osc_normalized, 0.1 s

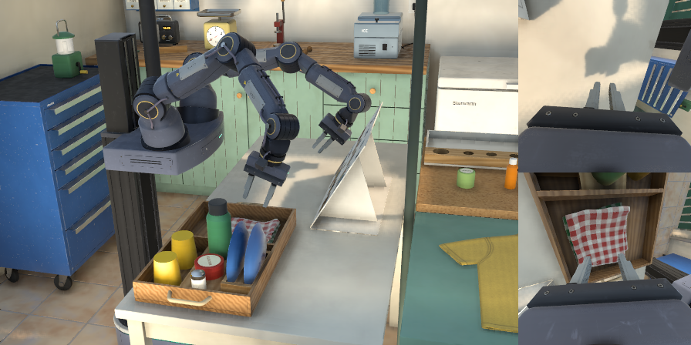R 464 -449 127, -35 0 -94, -94 0 35, 50. L 517 148 59, -64 0 -77, -77 0 64, 16. Base. Camera 929 -1923 844, -27 88 -38, 96 28 -4

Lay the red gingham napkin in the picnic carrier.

[-0.095, 0.021, 0.093, 0.005, -0.070, 0.000, 0.09, 0.000, 0.000, 0.000, 0.000, 0.000, 0.000, 0.71, 0.000, 0.000, 0.000]
